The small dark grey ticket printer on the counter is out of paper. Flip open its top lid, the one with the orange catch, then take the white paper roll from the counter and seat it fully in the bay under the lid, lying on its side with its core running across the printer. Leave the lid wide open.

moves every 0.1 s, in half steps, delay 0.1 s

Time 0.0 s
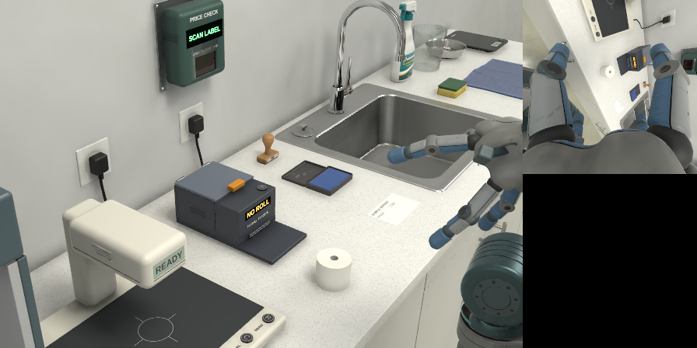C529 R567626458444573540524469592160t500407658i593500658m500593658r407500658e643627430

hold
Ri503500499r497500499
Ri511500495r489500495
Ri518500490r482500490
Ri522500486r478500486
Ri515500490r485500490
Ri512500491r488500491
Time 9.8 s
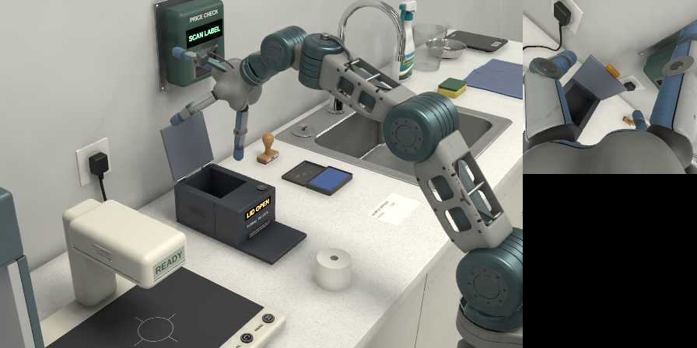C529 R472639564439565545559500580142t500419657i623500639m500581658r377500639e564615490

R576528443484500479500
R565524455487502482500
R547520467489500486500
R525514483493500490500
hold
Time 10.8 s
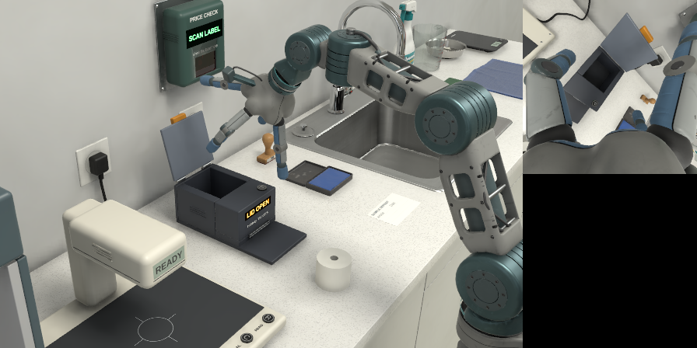C529 R489646551451579537560500580146t500416658i625500637m500581658r376500639e574606479

Rt500486495i502500498m500516494r514500511
Rt500488496m500516493r514500510
Rt500492497m500515493r515500509
Rm500514492r515500509
Rm500511493r516500508
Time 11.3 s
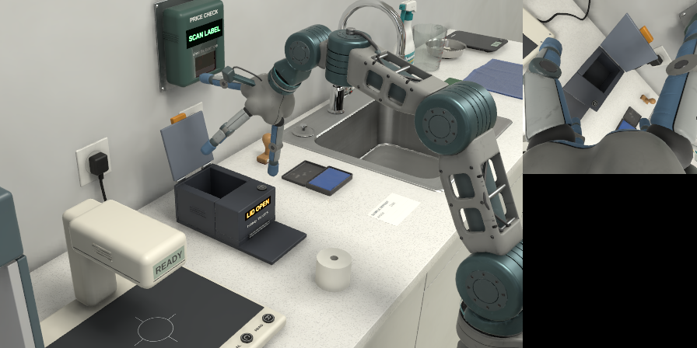C529 R489646551451579537560500580160t500397653i628500634m500605649r398500654e573606479

Rm500509495r516500507
Rr516500506
Rm500505498r517500505
Rm500505497r517500505
R503500500501498501500m500506496r517500504
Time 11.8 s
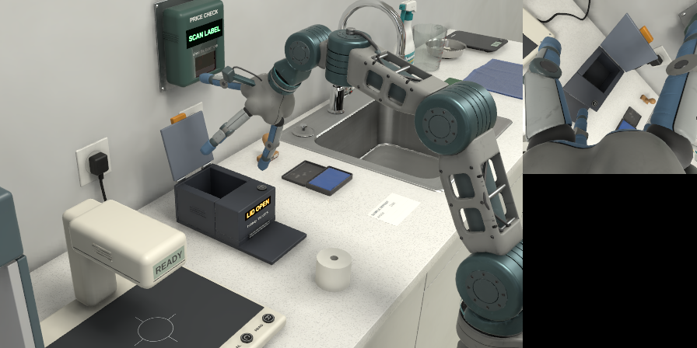C529 R489646551451579537560500580160t500396652i628500634m500617643r422500664e573606479

R510508501503490503500m500506496r517500503
R520518503504480501500m500505496r517500502
R535534504508470500500m500505496r517500501
R548548500513464501500r517500500
R559556491511462503500r517500499
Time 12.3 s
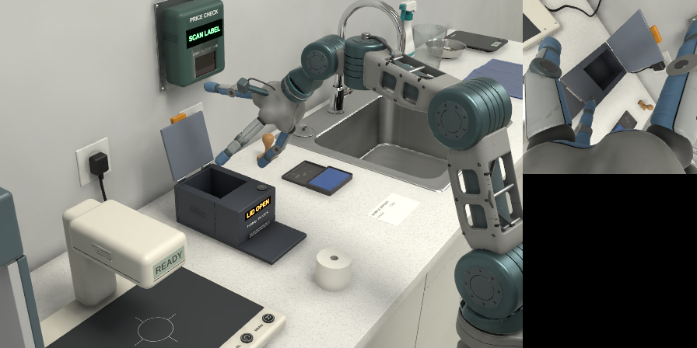C529 R494651551444577532545496589160t500396652i628500634m500625637r447500668e579604479

R565560486510460504500r517500499e537490494
R572564481507460507500r517500498
R578566473503460508500r517500497
R583560467497464511500r517500496
R586556462493466516500r516500495
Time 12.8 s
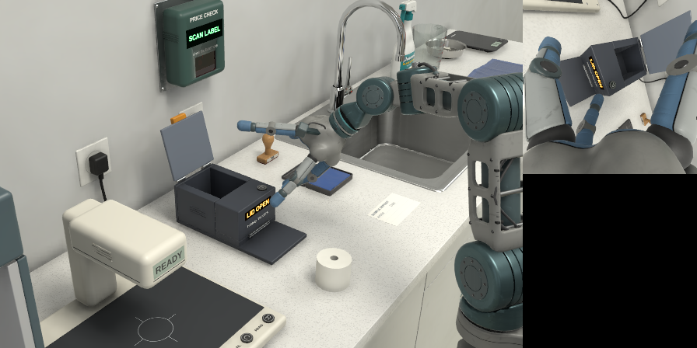C529 R510666546432571518514489598160t500396652i628500634m500626636r469500666e589601479

R588550457489468520500r514500495
R588546454486470523500r511500496
R589542453483472526500r508500496
R586540450480474526500r506500496
R580538453480476528500r504500497
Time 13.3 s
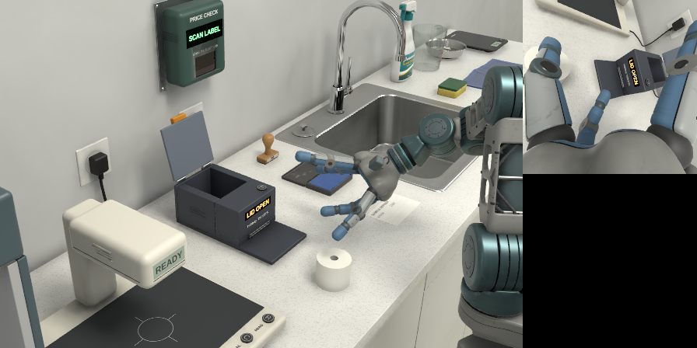C529 R535680532417554489486498599160t500396652i628500634m500626636r490500659e601602492

R569538456480476528500r504500497
R541538465485480524500r505500496
R515538476489486517500
R503526486494492509500r504500496
R501510496r504500496
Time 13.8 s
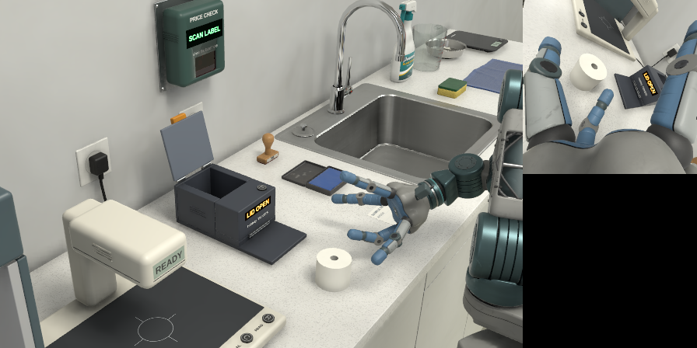C529 R546688523410533471471505596160t500396652i628500634m500626636r496500655e615613515

Rr504500496
Rr504500496
R497504500i501500499
R486518497e489514503
R470534493
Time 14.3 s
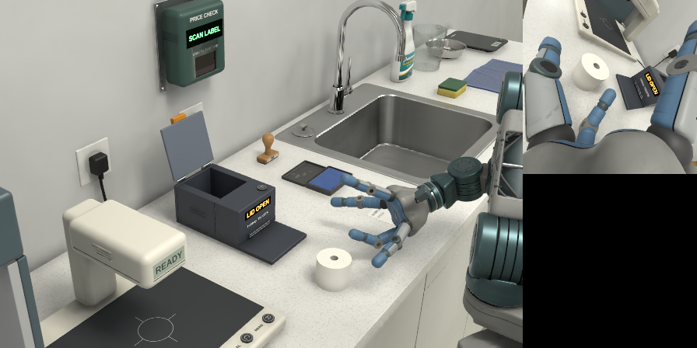C529 R546690522410532469469505595160t500396652i628500634m500626636r502500649e615614517

R460534489i501500499
R460526486
R467516487
R476510490
R486504494
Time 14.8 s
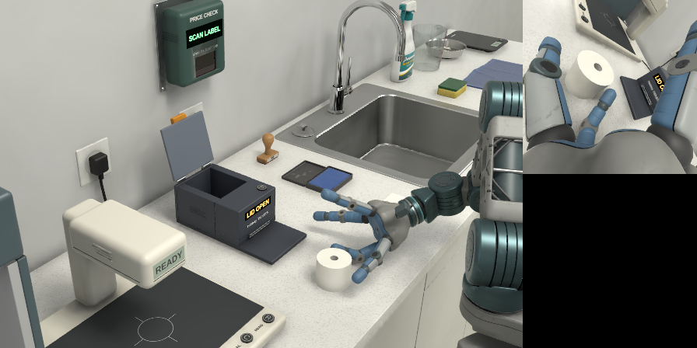C529 R536697519411532469469505595160t500396652i629500633m500626636r502500649e609619519

R491500494
hold
hold
hold
Rt500508503
Rt500514506
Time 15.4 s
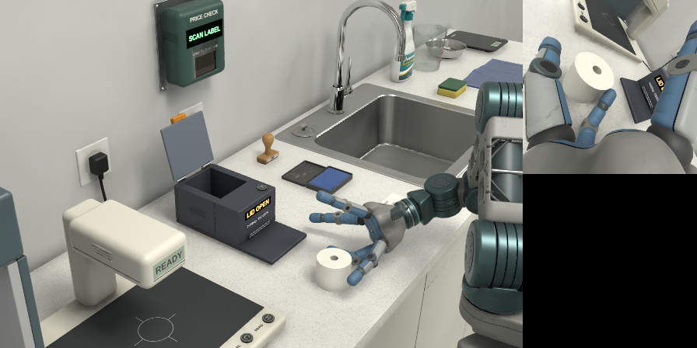C529 R534697518410532469469505595160t500396652i629500633m500626636r502500649e608619519

Rt500518507
Rt500519506
Rt500515504
Rt500512502
Rt500513502
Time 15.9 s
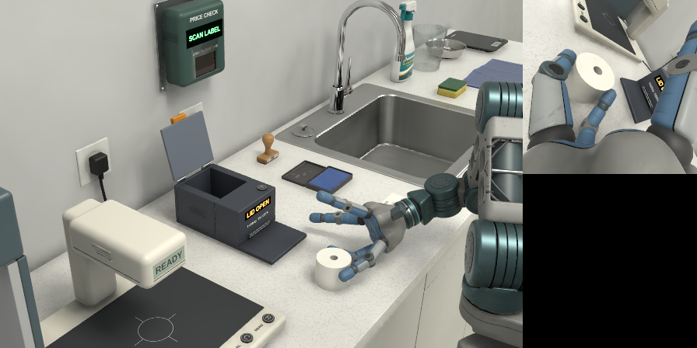C529 R534697518410532469469505595160t500419661i629500633m500626636r502500649e608619519

Rt500516502
Rt500519503
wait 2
R499482501513496501500
R494462503527490501500
R483436509547484501500
R472416517564478501500
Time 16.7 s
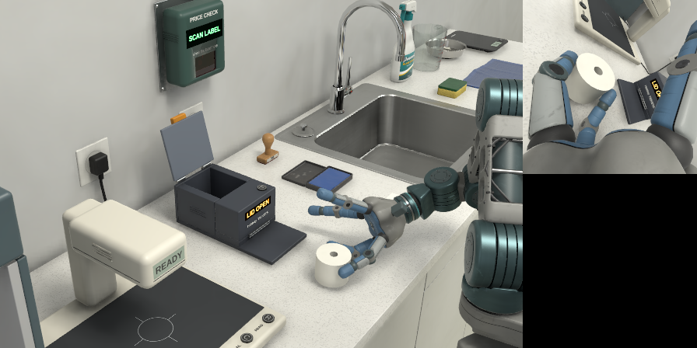C529 R534693519411535470466496594160t500421661i629500633m500626636r502500648e606616515

R466414520572472501500
R466422520574470500500
R466432520571470500500
R468440518569470498500
R469450517569468498500
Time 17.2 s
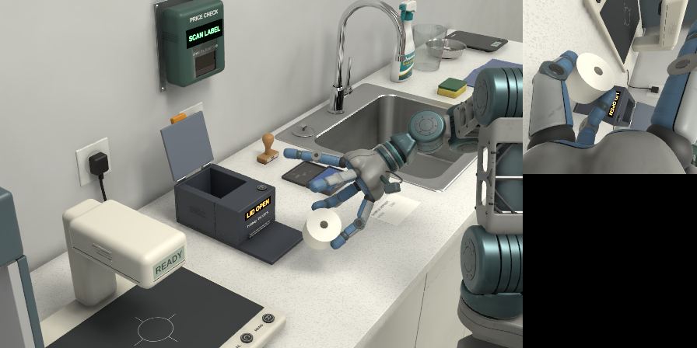C529 R526673524419554477445444562160t500421661i629500633m500626636r502500648e598603493

R469456517568466497500
R469464517566464496500
R469470514565462494500
R472476514565460494500e482500470
R472480514564458493500
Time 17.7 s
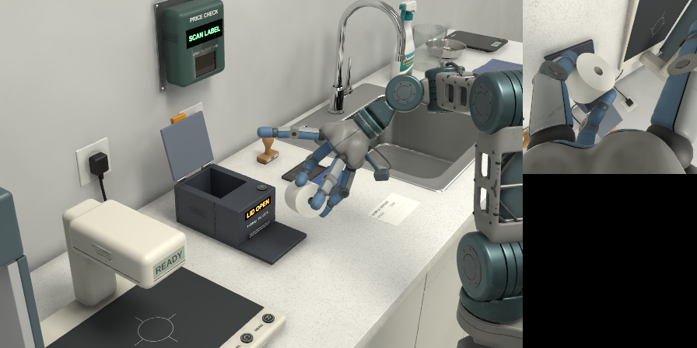C529 R518663529427567488432426504160t500421661i629500633m500626636r502500648e594601482

R472484514562456491500
R470488516562456489500
R472494517559454486500
R470496516558452484500
R469500520555450484500
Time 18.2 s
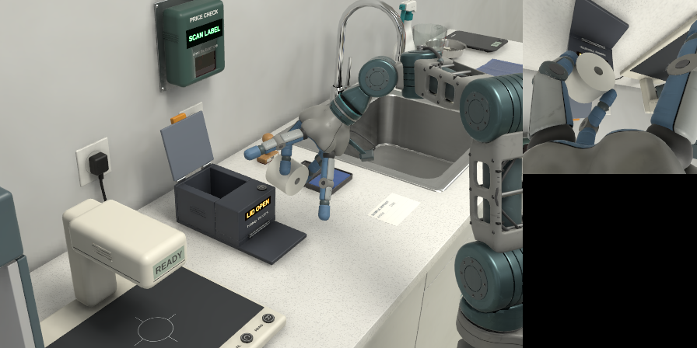C529 R510659534436577503442455433160t500421661i629500633m500626636r503500648e589601477

R466502523554448483500
R466506526552446481500
R463508528549444481500
R462508533547442479500
R459510535544442479500
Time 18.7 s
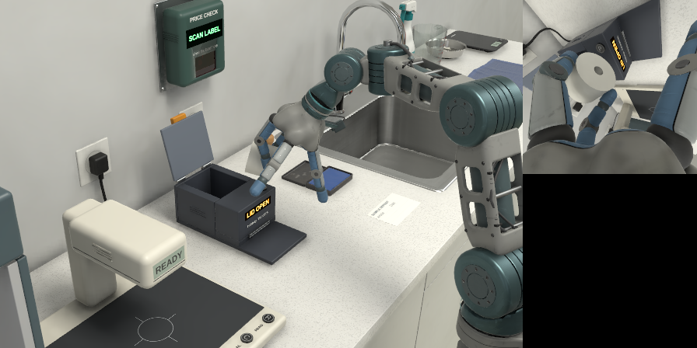C529 R502660540445583512477499403160t500421661i629500633m500626636r503500648e582604480

R455512540540438477500
R453514544537436477500e446548560
R453520550534436477500
R453524547530436479500
R463524534523448483500
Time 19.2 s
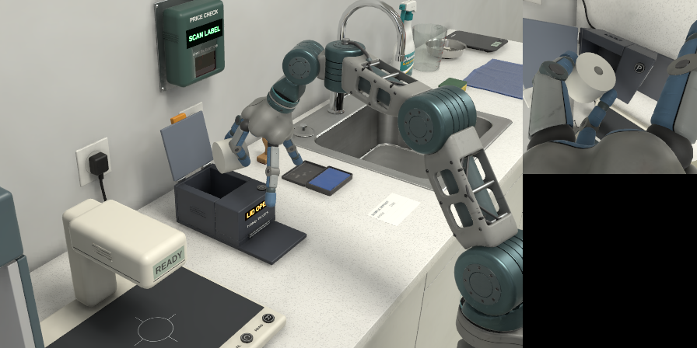C529 R489664551457589515542534416160t500421661i629500633m500626636r504500647e569615495

R477524523517466489500
R487510507510484496500
R496500501
hold
hold
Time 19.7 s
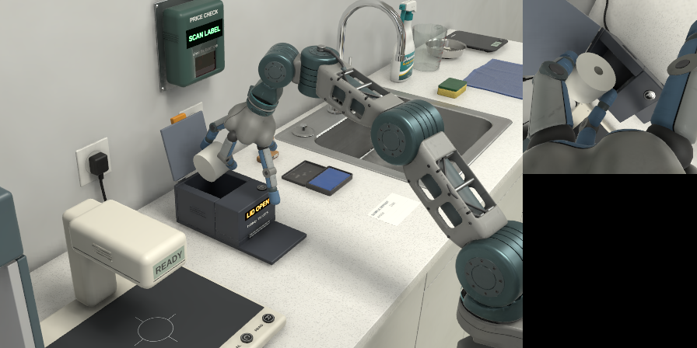C529 R484669556462591515568538437160t500421661i629500633m500626636r504500648e562624504

hold
R500498500
R500504500500500500500
R499516499499498499500
R497528500497498497500
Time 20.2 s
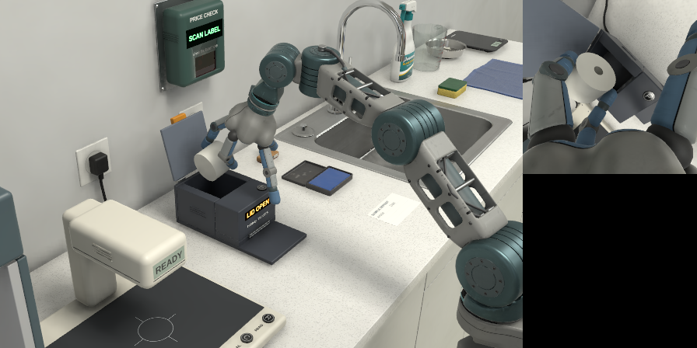C529 R484669557462591515567538436160t500421661i629500633m500626636r504500648e562624504

R497536503499500496500
R497540503497502494500
R494538500497502494500
R497536503499504493500
R497530500500504492500
